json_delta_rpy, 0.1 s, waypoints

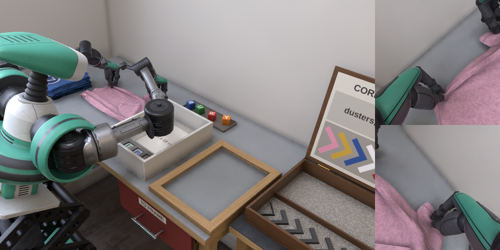R 653 79 16, 1 1 -100, 93 36 1, 0, tips 14 38 125, 22 49 125, 8 50 126, -12 47 121, -27 49 109. L 592 291 16, 1 -1 -100, -100 -2 -1, 0, tips 16 -40 125, 22 -51 126, 8 -51 126, -12 -47 122, -28 -49 109. Base. Camera -276 -1080 873, 58 59 -56, 72 -69 2

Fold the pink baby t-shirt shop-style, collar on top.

{"right": {"position": {"x": -6.0, "y": -1.4, "z": 21.9}, "rotation": {"roll": 0.3, "pitch": 0.7, "yaw": -0.7}, "grip": 0.01, "thumb": {"thumb_x": 7.0, "thumb_y": 40.6, "thumb_z": -22.5}, "index": {"index_x": -3.7, "index_y": -22.4, "index_z": -11.2}, "middle": {"middle_x": -3.3, "middle_y": -12.0, "middle_z": -6.3}, "ring": {"ring_x": 0.0, "ring_y": -0.1, "ring_z": 0.0}, "little": {"little_x": -0.6, "little_y": 0.6, "little_z": -0.2}}, "left": {"position": {"x": -0.2, "y": 0.2, "z": 6.8}, "rotation": {"roll": 0.0, "pitch": 0.3, "yaw": 0.0}, "thumb": {"thumb_x": 4.6, "thumb_y": -40.3, "thumb_z": -22.8}, "index": {"index_x": -3.8, "index_y": 24.0, "index_z": -12.1}, "middle": {"middle_x": -2.9, "middle_y": 12.3, "middle_z": -6.9}, "ring": {"ring_x": 0.0, "ring_y": 0.1, "ring_z": -0.7}, "little": {"little_x": 0.1, "little_y": -0.6, "little_z": 0.0}}, "base": {"forward": 0.4, "left": -0.1, "turn_left": 0.1}}
